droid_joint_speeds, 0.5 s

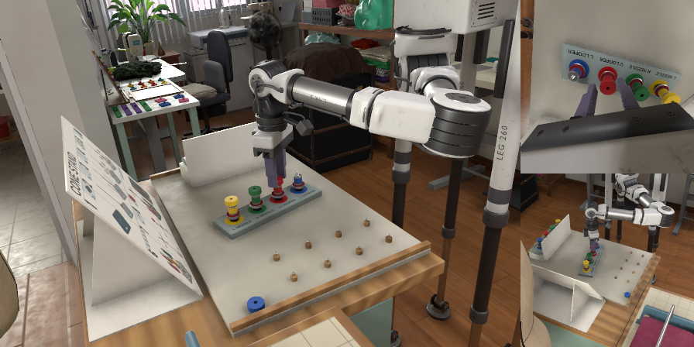R joints -54 90 81 125 85 98 164, 627 -59 84, 0 0 -100, 83 56 0, 38. Torso joints 630. Base. Camera 1040 666 501, -41 -80 -44, -86 50 -10

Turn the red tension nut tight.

[0.00, -0.01, 0.02, 0.00, 0.02, -0.01, -0.83, 0.66, 0.007, 0.000, 0.000, 0.000]
